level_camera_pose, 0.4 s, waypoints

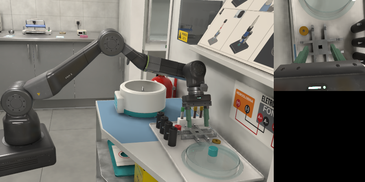R 274 478 1014, 9 92 -39, -97 -1 -24, 65. Base. Camera 532, 2 32 95, 100 -5 0
R569620503509592461403499476065 B500500500

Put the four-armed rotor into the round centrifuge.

R568627503509592461403499476065
